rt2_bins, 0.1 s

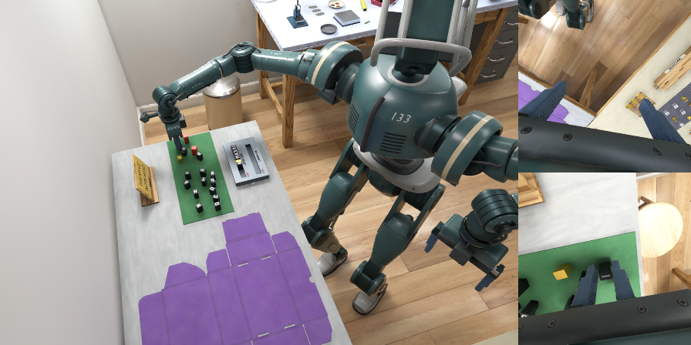R 441 -564 29, 0 0 -100, -40 -92 0, 23. L 292 356 241, 0 0 -100, 0 100 0, 110. Base. Camera 835 390 1031, -40 -50 -77, -75 66 -4

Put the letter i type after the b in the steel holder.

0 128 128 128 128 126 126 234 128 128 128 128 128 128 0 128 128 128
